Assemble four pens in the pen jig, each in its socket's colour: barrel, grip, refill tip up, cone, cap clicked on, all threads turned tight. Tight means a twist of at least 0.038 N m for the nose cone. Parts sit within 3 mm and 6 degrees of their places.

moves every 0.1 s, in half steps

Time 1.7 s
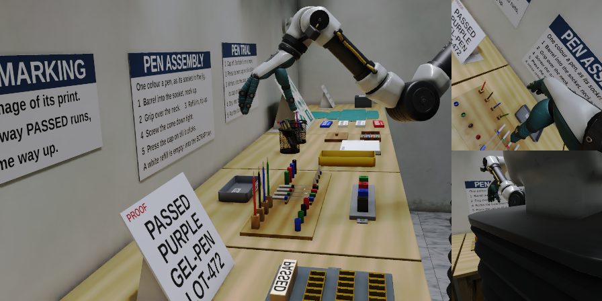C511 R521528537500600500400500491096t515488623i521606624m504606625r487607622l472604602e606528533

R502496497
Rm500498500
Ri498500500m500481499r500489501l500498501
Ri496500500m500456485r500458494l502476507
Ri495500500m502445462r502437467l506446496
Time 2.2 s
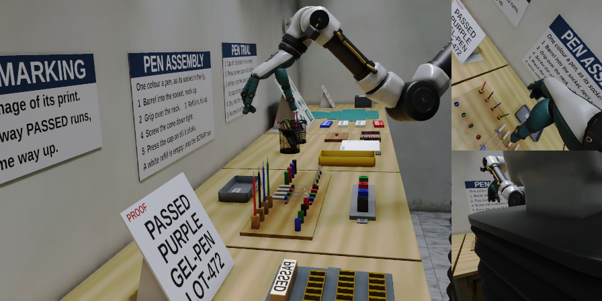C511 R521528537500600500400500491086t515488623i518605624m504573618r487578620l473590608e606528533

Rm502458456r503449447l507439468
Ri498500500m502482469r502476456l505461455
Rr501496479l501489465
R503498499m500499494l500501483
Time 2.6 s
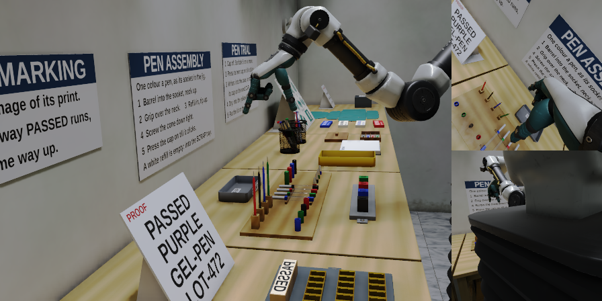C511 R521528537500600500400500491072t515488623i516605624m506544579r490539570l478539564e606528533

Rm500500495r500500498
Rr500501496l501500497
R501500498500496500500
R500504500499492497500r500500498
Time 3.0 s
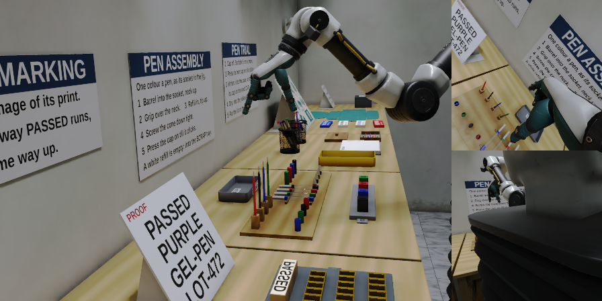C511 R521529537500600500401500489072t515488623i516605624m506544574r490540567l479539560e606528534

R499510504498488496500r500500499
R499514509496482495500
R501520510497478493500
R501522513496474492500
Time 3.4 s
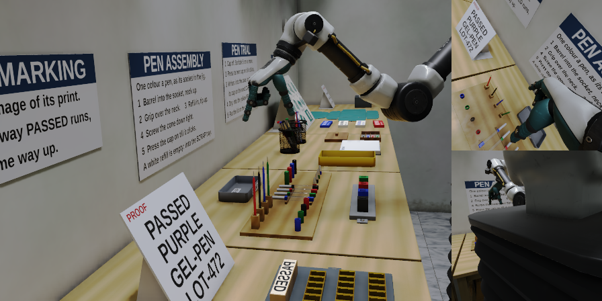C511 R521533539505600498403505476072t515488623i516605624m506544574r490540566l479539560e605529539

R503522514494470491500
R507522519491466492500
R510520521489464491500
R514518526488464492500
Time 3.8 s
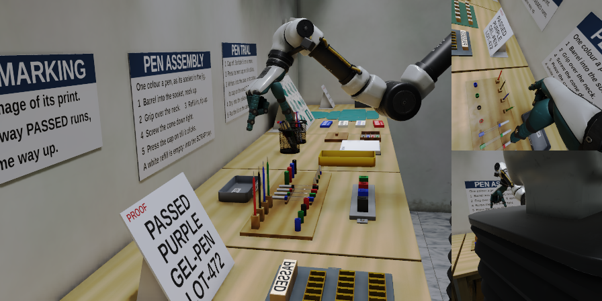C511 R522538543513599494412509453072t515488623i516605624m506544574r490540566l479539560e603529551

R517514528486464493500
R519510529486464493500
R523504530484464494500
R524498528485466497500
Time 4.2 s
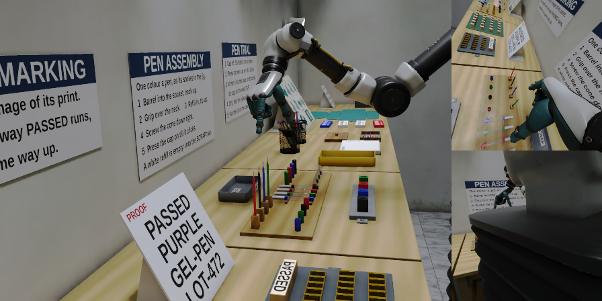C511 R526540550520597489428507431072t515488623i516605624m506544574r490540566l479539560e603527564

R526494529484470499500
R526490527484474499500
R524490525485478497500
R520488520487480498500
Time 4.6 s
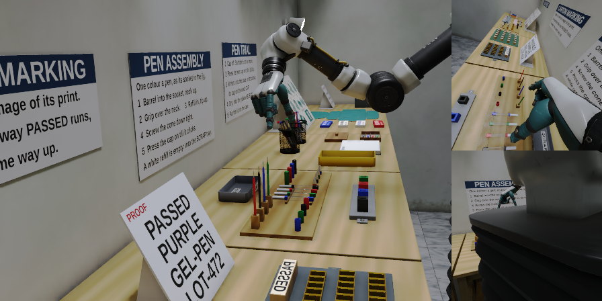C511 R530540555523596483440500420072t515488623i516605624m506544574r490540566l479539560e604525575

R516488516490484501500
R514490512492488502500
R510492507494494501500
R506494502
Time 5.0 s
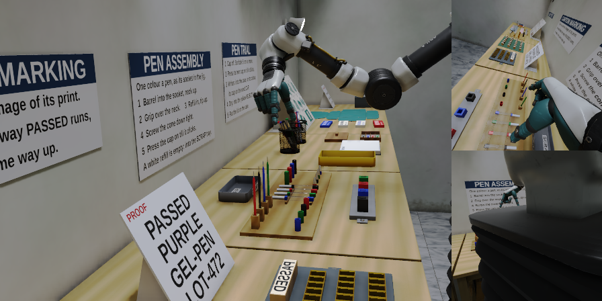C511 R533538558524595479448495415072t515488623i516605624m506544574r490540566l479539560e604523580

hold
R503496499
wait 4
R503494495
hold
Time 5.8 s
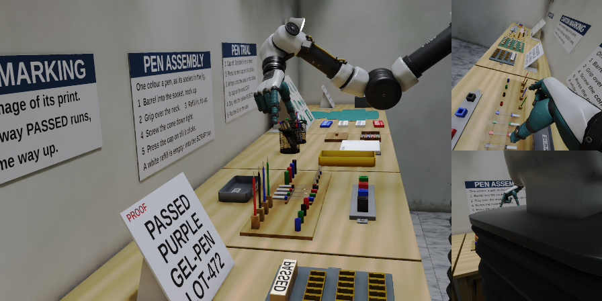C511 R533538558524595479448495415072t515488623i516605624m506544574r490540566l479539560e604523581

R505494496
hold
R503496499
hold
hold
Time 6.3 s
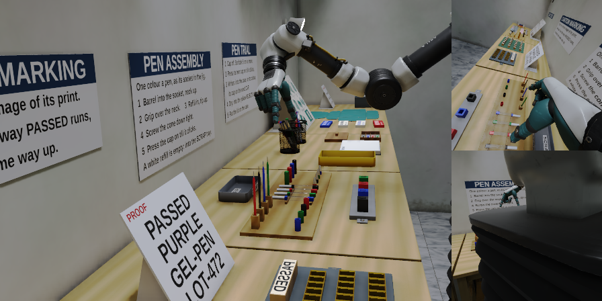C511 R533537558524595479448495415072t515488623i516605624m506544574r490540566l479539560e604523581

B498496503
B494490507
B489484512
B485478516
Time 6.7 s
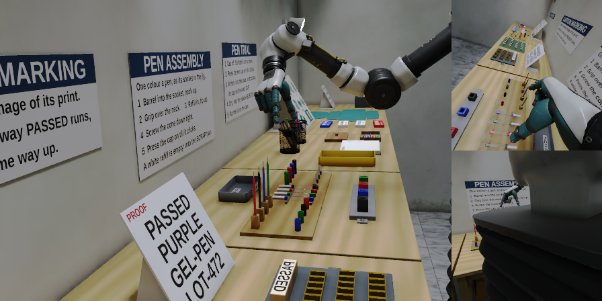C511 R534538559525595480449495414072t515488623i516605624m506544574r490540566l479539560e605523584

R506496502 B482472520
B480467523
B478465526
B477464527
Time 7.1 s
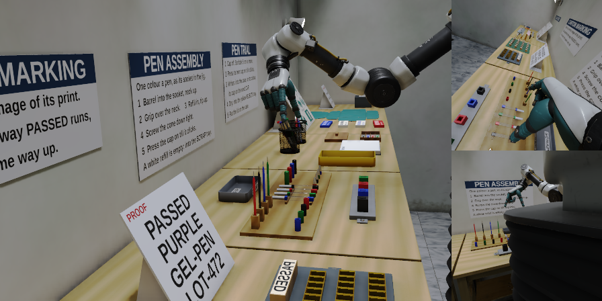C511 R538537565526595481455495411072t515488623i516605624m506544574r490540566l479539560e607523594

B478464526
B479465525
B480468523
B482472520
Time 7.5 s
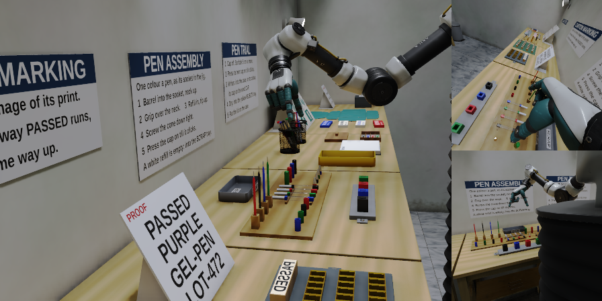C511 R542538570528595483462495407072t515488623i516605624m506544574r490540566l479539560e609523604

B486478516
B490484512
B494491507
hold
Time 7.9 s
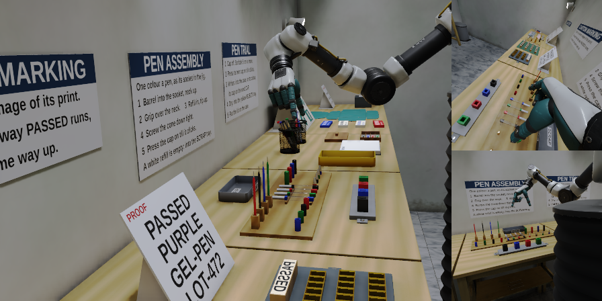C511 R544537573528595484466494406072t515488623i516605624m506544574r490540566l479539560e609524609

hold
hold
hold
hold
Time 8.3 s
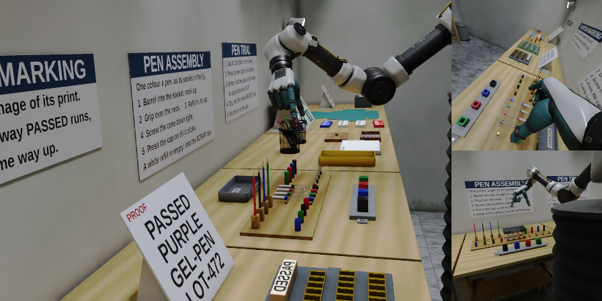C511 R544538572528595485466495406072t515488623i516605624m506544574r490540566l479539560e609523609

hold
hold
hold
hold
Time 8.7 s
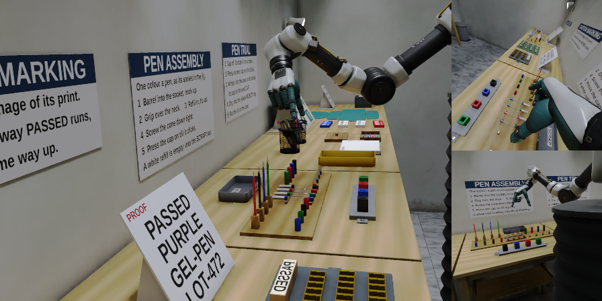C511 R544538573528595484466495406072t515488623i516605624m506544574r490540566l479539560e609524610

hold
hold
R502518497t500508502i500493502
R502540494t500512501i500489501
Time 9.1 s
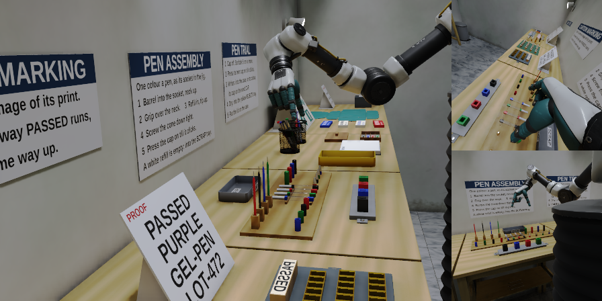C511 R544538573528595484466495406072t515488623i516605624m506544574r490540566l479539560e610524610

R504552491t500511501i500488501
R504548491500498500500t500511500i500488500
R504530493t500511500i500488500
Rt500512500i500488500
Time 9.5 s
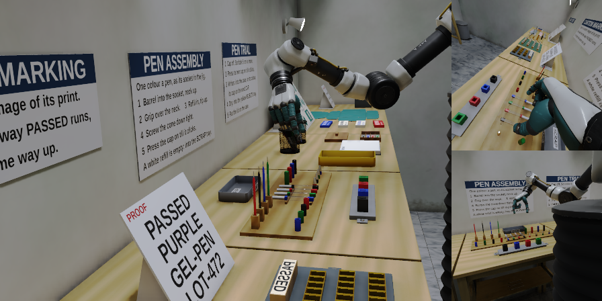C511 R544548571529595485467495406049t515503625i516589625m506544574r490540566l479539560e612527608

Rt500511500i500488500
R503496499t500510500i500488500
Rt500510500i500488500
R501500498t500509500i500488500
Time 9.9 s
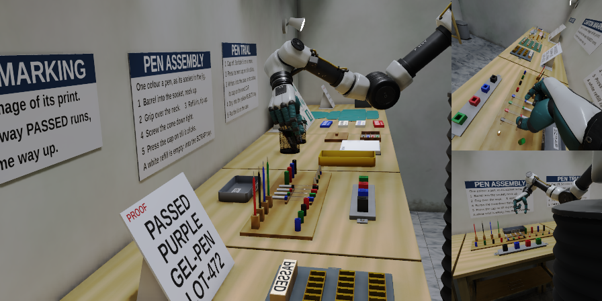C511 R544549571529595485467495406025t515518625i516572626m506544574r490540566l479539560e612527608

R501512498t500509500i500493500e499516502
R503530499t500510500i500494500e498534503
R503548499t500503499i500495499l500500499e499550504
R503552499t501513496i502484495m500500498r500500498l500500498e501552503
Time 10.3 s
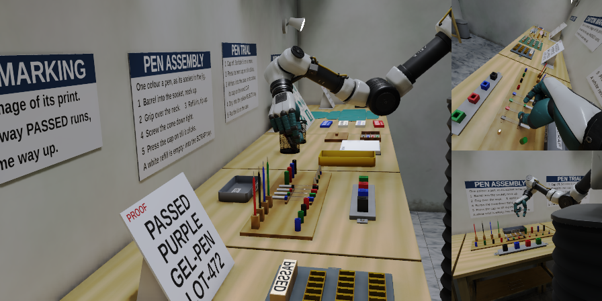C511 R544555571529595485467495406011t515528625i516563626m506544574r490540566l479539560e612533608

R504548498t500503499i500496499m501500500r500500499l500500499e499550504
R504540498t501513497i501490497m500500498r500500498l500500499e498548503
R501534498t502519493i503485493m500500497r500500497l500500497e497546505
R501534498t499498501i499503501m500500501r500500501l500500501e496546507
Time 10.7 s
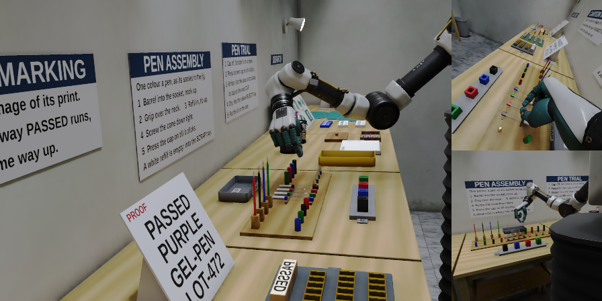C511 R544564571529595485467495406000t516537622i517553623m506544573r490540565l479539558e612543608

R503532499t499492503i498512504e496546507
R503518499r500500502l500500502e494540508
Ri498506502r500500501
hold
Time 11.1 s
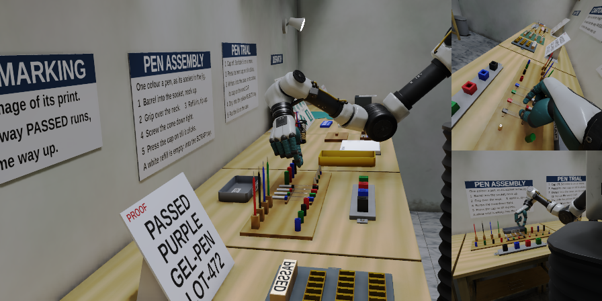C511 R544571572529595485467495406006t515532624i516562626m507544574r490540566l478539559e611551610

hold
R504498498t500499500
hold
hold
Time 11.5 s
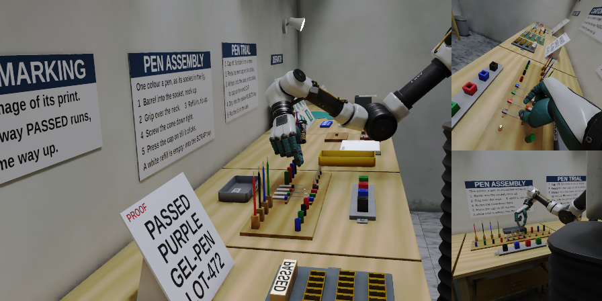C511 R544570571528595485467495406007t515531624i515562626m507544574r490540566l478539559e611551609

R501508498
R503520499
R503532499
R503536499
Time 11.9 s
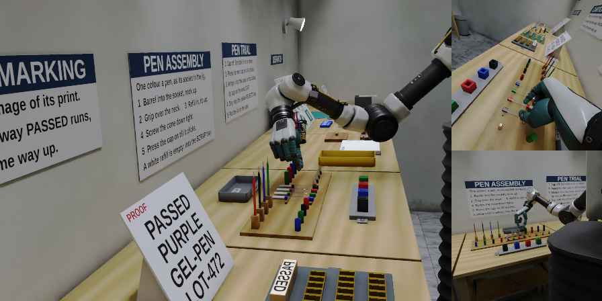C511 R544573571528595485467495406007t515531624i515562626m507544574r490540566l478539559e612552609

R504530498
R504520498
hold
R503500499
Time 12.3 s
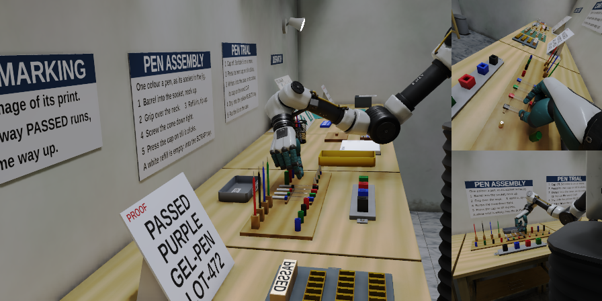C511 R544579571529595485467495406007t515531624i515562626m507544574r490540566l478539559e613553609

hold
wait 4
R503514499502500501500
R502532501
R503540499
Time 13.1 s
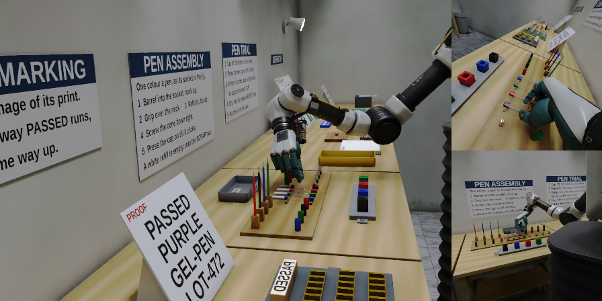C511 R544582572528595485467495406007t515531624i515562626m507544574r490540566l478539559e613554608

R503534499
R503520499
hold
hold
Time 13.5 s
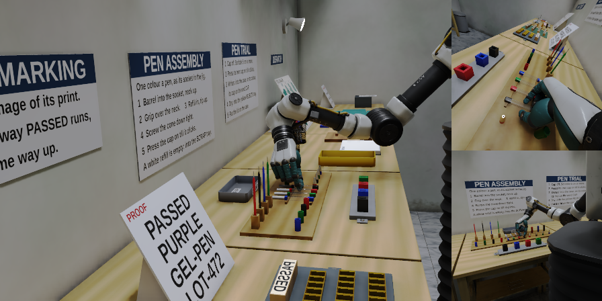C511 R544588572528595485467495406007t515531624i515562626m507544574r490540566l478539559e614555608

hold
Rt500504500i501493499
hold
Rt500504500i501494500
hold
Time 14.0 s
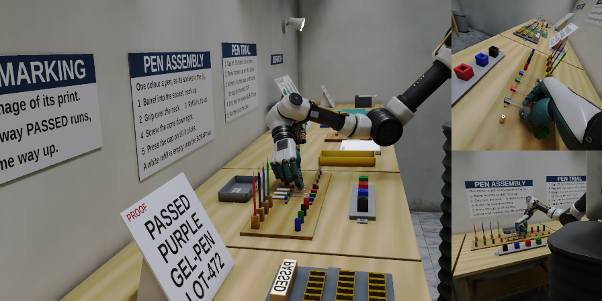C511 R544588572528595485467495406002t515534624i516557626m507544574r490540566l478539559e614555608

Rt500503499i500497499m500500499r500501499
Rt500507498i501492497m500500497r500500497l501500498
R502490497t500508497
R502478497t501509497i502491497m500500497r500500497l501501497
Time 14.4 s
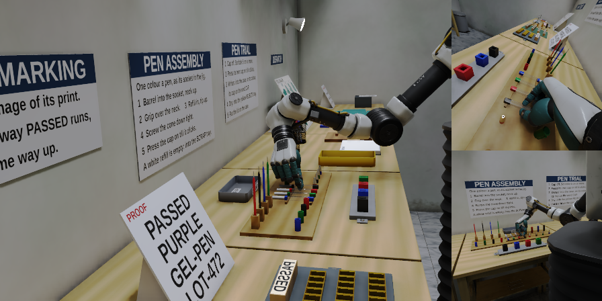C511 R544587572528595485467495406000t515535624i516556625m507544572r490540564l479539558e614555608

R501468498m500500497r500500497
R502462501t501508498m500500497r500500497l501500498
R503468499m500500497r500500497l500500498
R503482499
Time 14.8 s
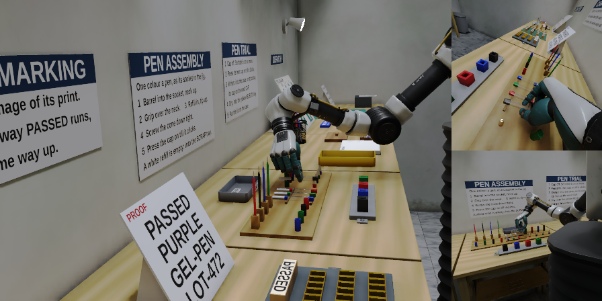C511 R544581572528595485467495406000t515535624i517556625m507544568r490540561l479540555e613553608

Rm500500497r500501497l500500498
hold
Rm500500497r500501498l500501498
R504496498499500502500
R507492490496496507500m500501498r499501499
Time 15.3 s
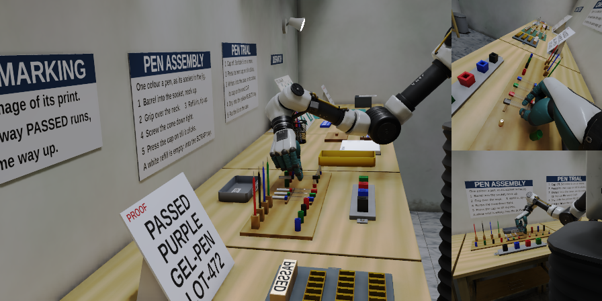C511 R544581572528595485467495406000t515535624i517556625m507544565r490541557l479541552e613553609

R512486482494490513500
R517478471489484519500t502508498m500501498r499501499l500501499
R520474466486480524500
R523474462484480528500
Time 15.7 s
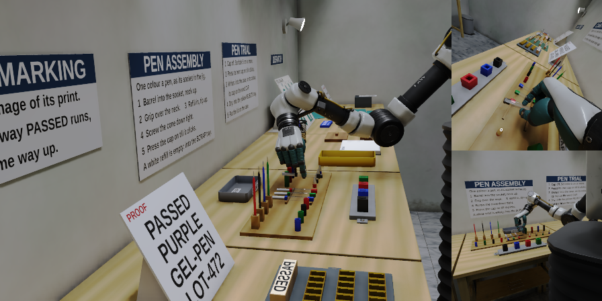C511 R546577567518596480478485404001t516535624i517556625m507545563r490542556l478542551e616556609

R522474464485480531500r500501499
R522476464486480529500
R520476463484478528500
R520476463484478528500
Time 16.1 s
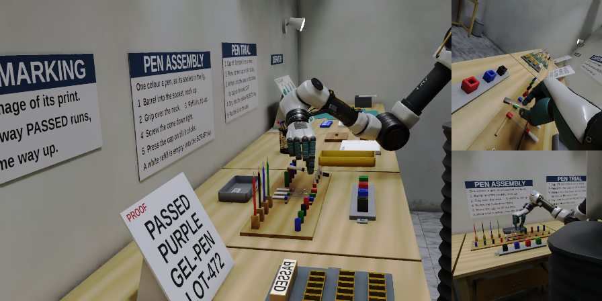C511 R550573559501596471496471404001t516535624i517556625m507545562r490543556l478542551e621559610

R520476463484478528500
R522476464484478528500
R522476464484478528500
R522478464484480528500
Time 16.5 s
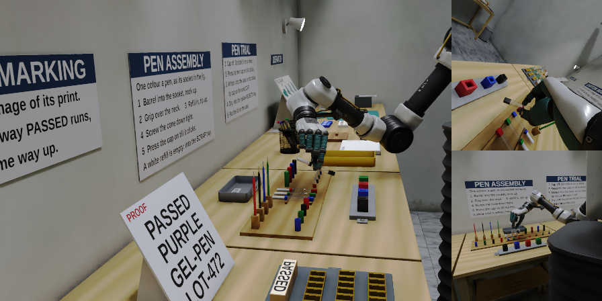C511 R553568551488591459518462409001t516535624i517556625m507545562r490543556l478542551e623561610

R522480464484480528500
R520482466484478528500
R522486467484478528500
R524492468484480528500
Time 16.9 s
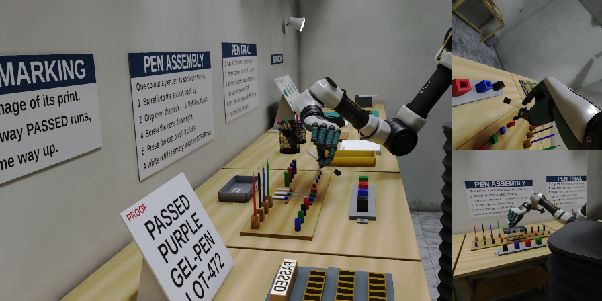C511 R557565544478582446539457419001t516535624i517556625m507545562r490543556l478542551e626563608

R526496472486480529500
R525498473486478529500
R527502474484478528500
R525504476484478528500
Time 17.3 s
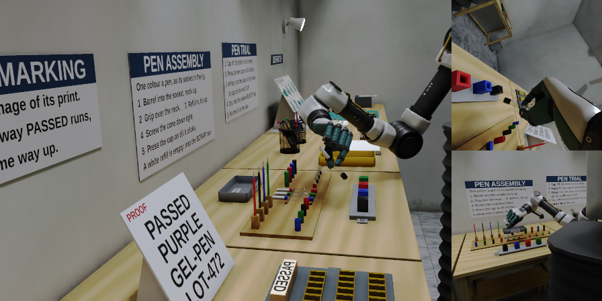C511 R562565538472570434559458431001t516535624i517556625m507545562r490543556l478542551e629566607

R525506476484478528500
R525506476485478526500
R525506476485478526500
R524506478486480529500
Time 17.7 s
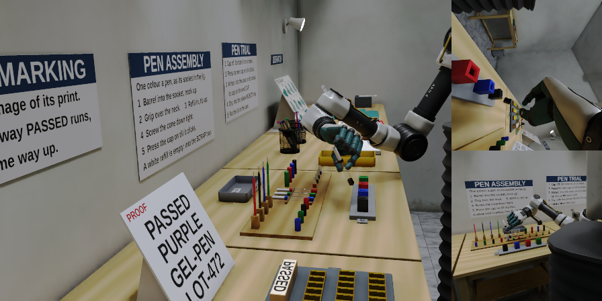C511 R567566533471556422576464446001t516535624i517556625m507545562r490543556l478542551e632567605

R524506475486480529500
R524506475486478529500
R524506475484478528500
R523506477485480526500
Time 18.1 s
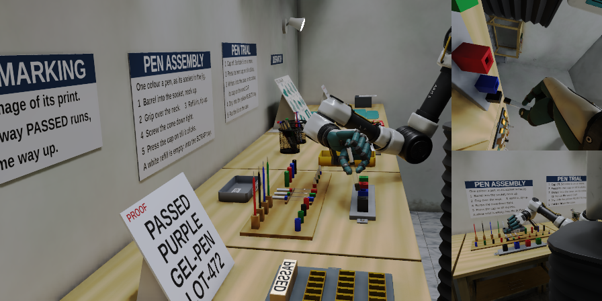C511 R571567528473540412589476462001t516535624i517556625m507545562r490543556l478542551e634569601

R522506478486482524500
R518502483489486519500
R512500489494490513500
R506500494
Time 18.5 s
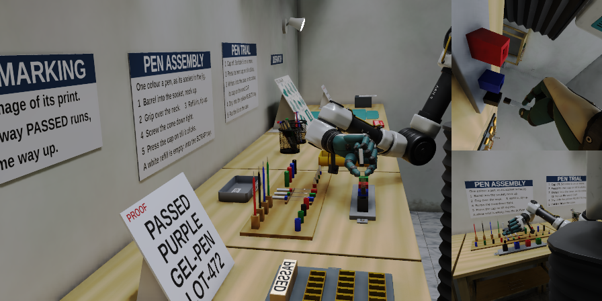C511 R575568525477530407595485472001t516535624i517556625m507545562r490543556l478542551e635569598

hold
hold
hold
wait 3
R502502497503498507500
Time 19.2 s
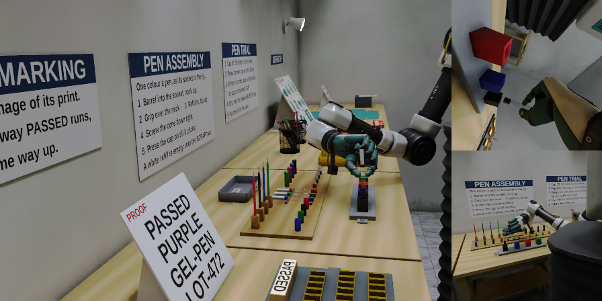C511 R575568524478529407595486473001t516535624i517556625m507545562r490543556l478542551e635569598

R501510496505498511500
R501520496
R501530498
R503538499502500501500
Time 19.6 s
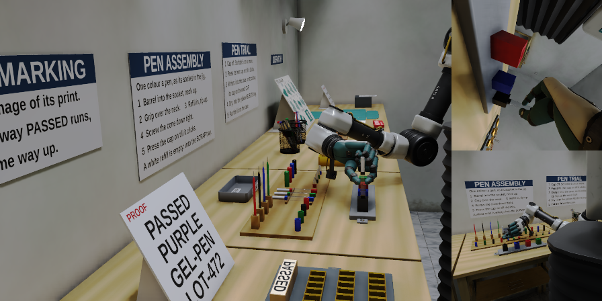C511 R575572524478530407596491474001t516535624i517556625m507545562r490543556l478542551e635570596

R503538499
R503522499
R503506499
hold
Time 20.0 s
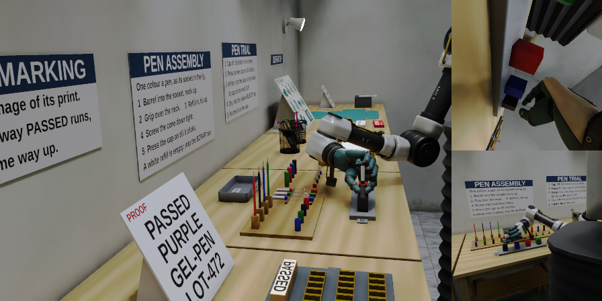C511 R575578524478531407596492474001t516535624i517556625m507545562r490543556l478542551e636570596

hold
Rt501504499i500496499
Rt501500500i500499500
Rt500498500i500502500
Rt500496500i500504500
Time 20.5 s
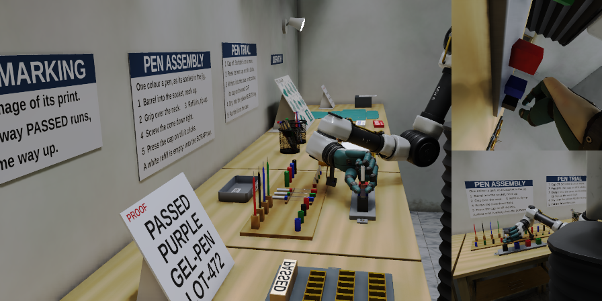C511 R575578524477531408596492474002t516534624i517557626m507545562r490543556l478542551e636570596

hold
Ri499504500m500500501r500500501l500500501
Rt499500500m500499505r500500503l501498503
Rm500499504r500497505l501497504
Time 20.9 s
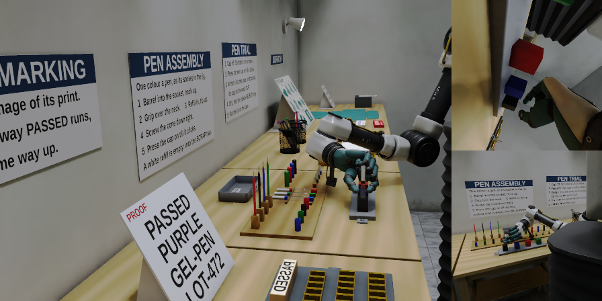C511 R575578524477531408596492474007t516531624i516561626m507545564r490542557l478541552e636570596

R504490508m500499507r500498506l500499504
R511480527m500500503r500499503l500500503
R509472540502504494500r500500502l500500503
R500470543508512484500m499500502r500500502
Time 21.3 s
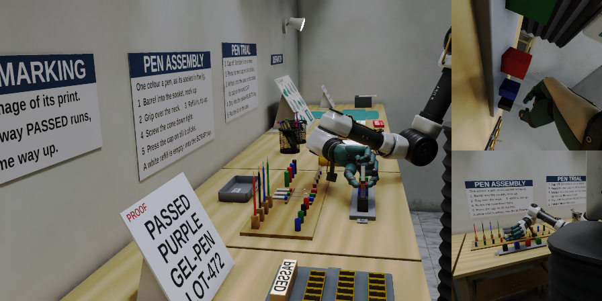C511 R576576528477531408596492474007t515531624i516562626m507544569r490540562l478540556e637570601

R488472536512518474500
R481478526514522471500r500500502l501500502
R476482518514524471500m500500502r500500502
R477482516514524471500m500500502r500500502
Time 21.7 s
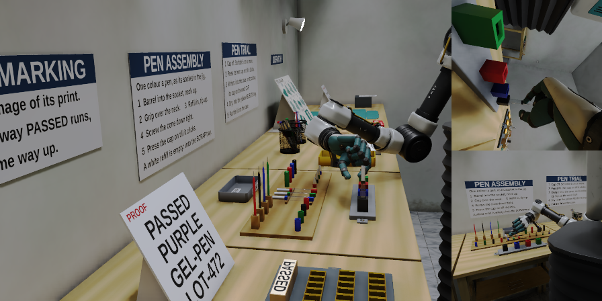C511 R572572535472544414589478460007t515531624i516562626m506544571r490540564l478539559e636569608

R477484516514522471500m500500502
R476484518514522468500m500500502
R476484518514524468500
R477484516514524471500
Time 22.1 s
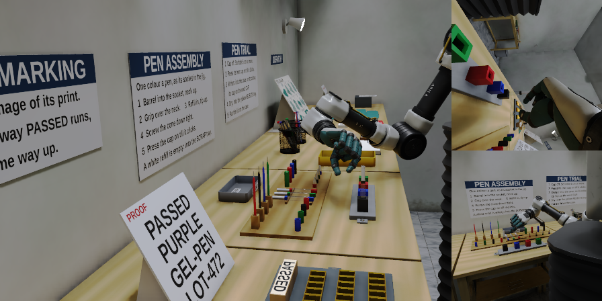C511 R566569540470561426572464441007t515531624i516562626m506544574r490540566l479539560e633567611

R476482515514522471500
R475484517514522471500
R474486514514524471500
R473488511514524471500
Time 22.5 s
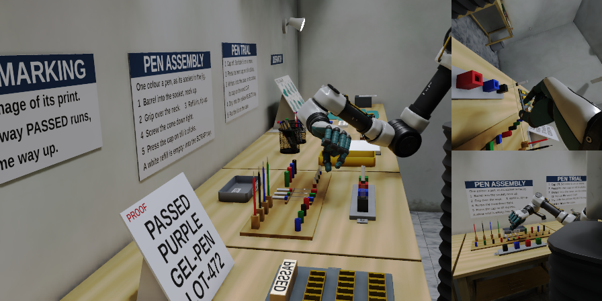C511 R561567543473574438553458427007t515531624i516562626m506544574r490540566l479539560e629565611

R473492508515522469500
R471498507515522469500
R472502503515524469500
R473502501514524471500
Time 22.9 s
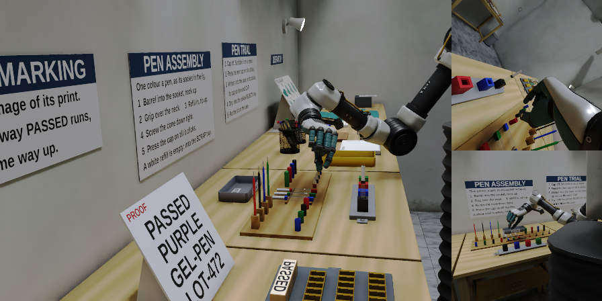C511 R554567545482585451531457415007t515531624i516562626m506544574r490540566l479539560e625563607

R472504498514522471500
R471508497516522472500
R469508496517524471500
R471508497515524469500
